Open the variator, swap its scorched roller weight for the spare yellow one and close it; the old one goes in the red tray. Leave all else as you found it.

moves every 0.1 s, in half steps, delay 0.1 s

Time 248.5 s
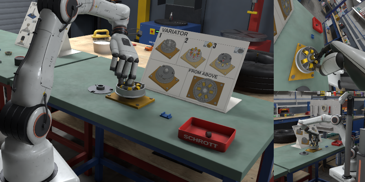C521 R491610561479597487545498411003t532549676i532589677m508557591r486557593l470555585e442529503

R500478494i499507501
R500472496500502500500
R498462502i499504501
R496456508500502500500
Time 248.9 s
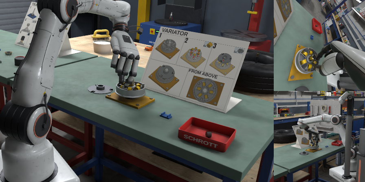C521 R491606561479597488545498411005t532548676i531593678m508557591r486557593l470555585e442529503

R496458512t499499500
R496468512500502500500t498498501
R496482506t497498501
R498494500
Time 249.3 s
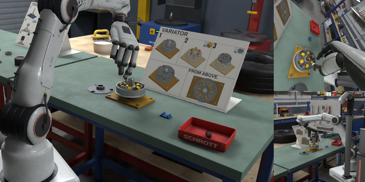C521 R490597563479597488544498410007t531548676i530595679m508557591r486557593l470555585e442530504

hold
hold
hold
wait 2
R488500512502500496500t493491499i503501499m499499546
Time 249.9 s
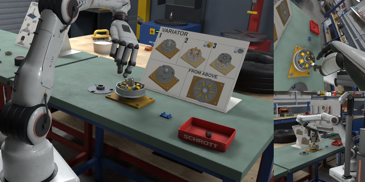C521 R490597564479597488543498410008t529546677i530595679m508557591r486557593l470555585e442530505

R471504531504502494500t493489499i503502499m501534583
R455510551504502490500m502542576
R446514562506502486500t498496500m502533534
R442526566508504484500m501516509
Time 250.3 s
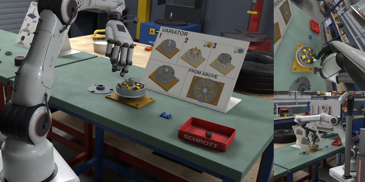C521 R486598569482598490543498410024t523538676i533596678m507569658r486557593l470555585e440531508

R442538564510504486500
R446546562510502486500
R452546555510502488500
R463536541508502490500
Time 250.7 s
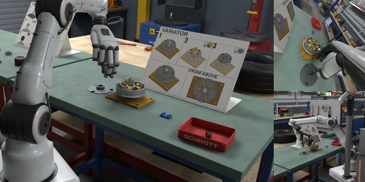C521 R473606585495600495541498409040t522535677i533597678m509597678r486557593l470555585e435535516

R475522525506502494500
R488510512506502498500
hold
R502496498
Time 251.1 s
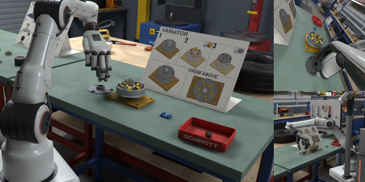C521 R467613592500600499539499408040t522535677i533597678m509597678r486557593l470555585e433538520

hold
hold
hold
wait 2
R500512490500498500500
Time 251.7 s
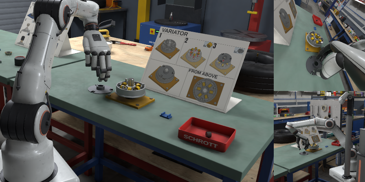C521 R467613593500600500539500408040t522535677i533597678m509597678r486557593l470555585e433538519

R501524482500496500500
R501528480500496500500
R500524484500496500500
R500520488
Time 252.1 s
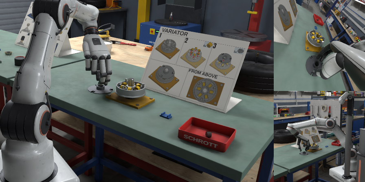C521 R468616590500600500541500409040t522535677i533597678m509597678r486557593l470555585e433536517

R500516494
R500514496
R500514498
R500508498
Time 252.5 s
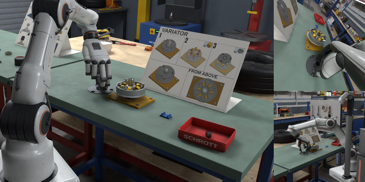C521 R468622589500600500542500409040t522535677i533597678m509597678r486557593l470555585e433536517

hold
hold
Rt500505500i500496500m500495500
hold
Rt500505500i500496500m500495500
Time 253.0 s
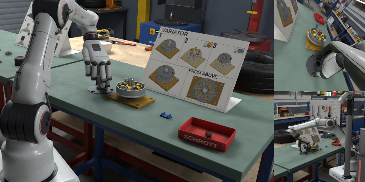C521 R468622589500600500542500409037t521537677i533596678m509594678r486557593l470555585e433536517

R500502498500500500500t500505500i500496500m499500500
Rt500505500i500496500
Rt500505500i500495500
Rt500502500i500501500m501500500
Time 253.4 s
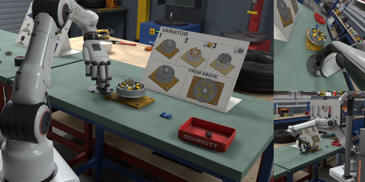C521 R468622589500600500542500409031t521541677i533592678m508594678r486557593l470555585e433536517

Rt501512497i499495498m500494498r500500499l500500499
Rt502523493i498489497m500489496r500500496l501500496
Rt503532489i498483495m499484494
R500496496r500500496l501501496
R500486496t503531489i498484495m500485494r500500496l501501496
R502466494t503528491i498487496m500486495r500501496
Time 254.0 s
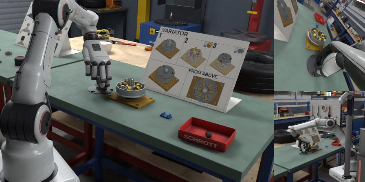C521 R468622589500600500542500409026t522544676i534590678m508592678r486557589l470556580e433536517

R508446490t503529490i497486496m500485494r500501496l501501497
R516428484t503531489i497485495m500484494r500501496l500501497
R523412481500502500500r500501496l500501497
R535414471r499501496l500501497
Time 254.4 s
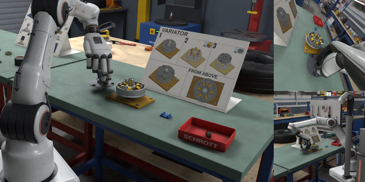C521 R470612587500600500542500409026t522544676i534590678m509592678r486558584l470557576e433534514

R553432455500502500500
R570458444m499484494r499502498l500501498
R580478438
R582490436498502498500
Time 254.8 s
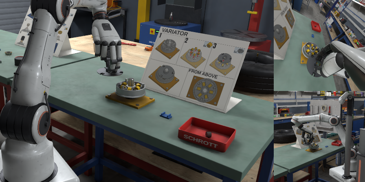C521 R480598579499600501541501409025t522544676i534589678m509592678r486559581l469558573e435530507

R576494440r500502499l500501500
R564496448
R547496461500502498500
R529496477
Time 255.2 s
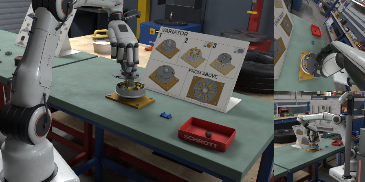C521 R497597567499600501540501408025t522544676i534589678m508592678r486561580l469560572e439527500

R512496488
R502498496498500498500
R498498498
hold
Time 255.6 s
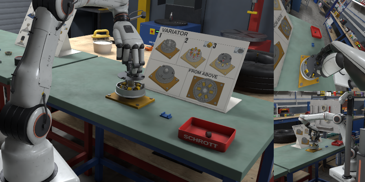C521 R501597564500600500539501408025t522544676i534589678m508592678r486561580l469560572e440527498

hold
hold
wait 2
R500504498
R500514498502498500500
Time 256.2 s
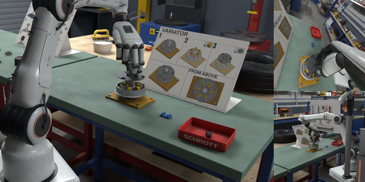C521 R501597564500600500539500408025t522544676i534589678m508592678r486561580l469560572e439527499

R500516498
R500512496
R500514498
R500518498
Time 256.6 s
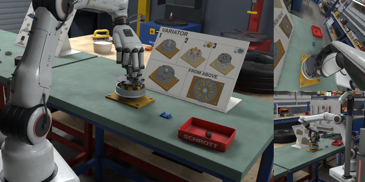C521 R501601565500600501540501408025t522544676i534589678m508592678r486561580l469560572e439527499

R500516496
R498512496
R500510496
R500510498
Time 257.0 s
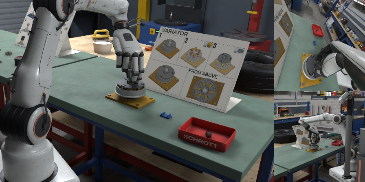C521 R501605565500600501540501408025t522544676i534589678m508592678r486561580l469560572e440527499

R498506498
hold
hold
R500502496500500500500t501516496i499493498m500492497
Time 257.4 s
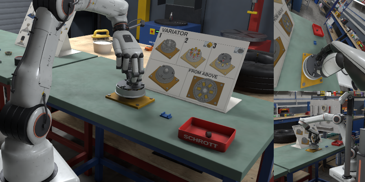C521 R501606565500600501540501408025t522544676i534589678m508592678r486561580l469560572e440527499

Rt500501500i500499500m500499500
R498500498t500499500i500501500m500501500
R498500498t500499500i500502500m500502500
R500498498t500499500i500502500m500502500
